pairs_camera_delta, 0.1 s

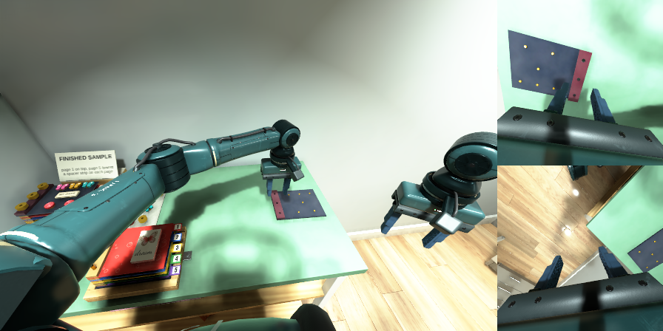R 345 150 410, 1 79 61, -90 -26 35, 68. L 93 84 616, -1 80 60, -99 6 -10, 42. Base. Camera 1308, 0 -79 -61

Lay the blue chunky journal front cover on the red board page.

R: position x=+0 y=+0 z=+0 | L: position x=+5 y=+1 z=+3 rotation rx=+0.3 ry=+0.6 rz=-0.1 | base forward=+0 left=+0 turn_left=+0.0
